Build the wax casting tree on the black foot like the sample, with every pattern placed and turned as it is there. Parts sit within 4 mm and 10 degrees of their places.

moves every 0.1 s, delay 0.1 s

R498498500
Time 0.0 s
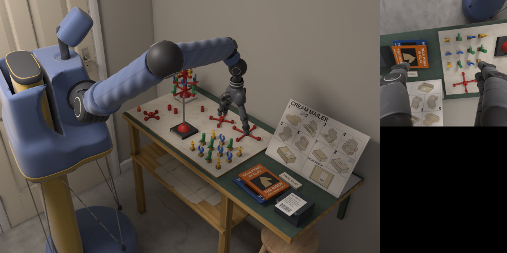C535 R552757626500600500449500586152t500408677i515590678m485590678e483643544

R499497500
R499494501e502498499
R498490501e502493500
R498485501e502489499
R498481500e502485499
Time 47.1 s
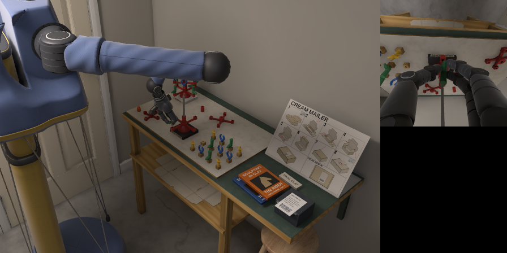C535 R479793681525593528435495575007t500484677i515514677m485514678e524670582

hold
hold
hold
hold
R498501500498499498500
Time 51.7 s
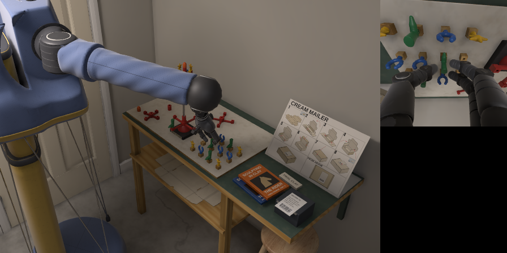C535 R529803654525593528435495576024t500476676i515523678m485522678e513669536

hold
hold
R498505501
R498510501501500500500
R498513500
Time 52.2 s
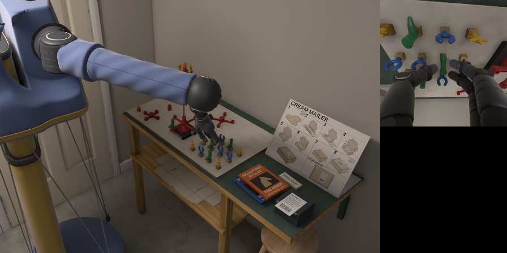C535 R529806655525593528435495575024t500476676i515523678m485522678e513671536

R498513499
R498510500
R499506501
hold
R498500500
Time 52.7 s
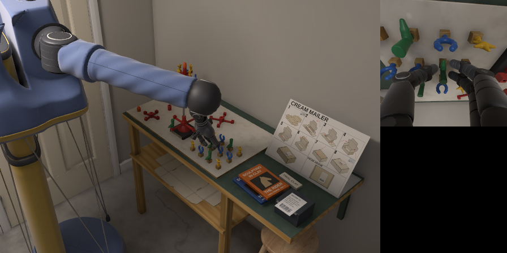C535 R529811655525592529435494575024t500476676i515523678m485522678e513674537

hold
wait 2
Rt500505500i500496500m500495500
hold
Ri500496500m500495500
Rt500505500i500496500m500495500
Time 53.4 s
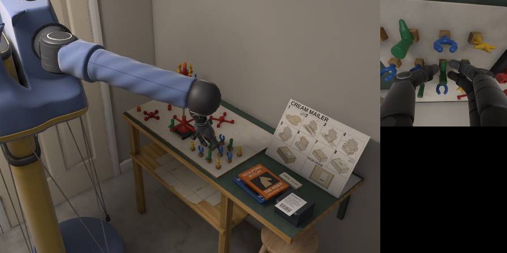C535 R529811655525592529435494575016t500480676i515520678m485519678e513674537

Ri500496500m500495500
Rt500505500i500496500m500495500
Rt500499500i500496501m500500499
Ri500496500m500500499
Ri500495500
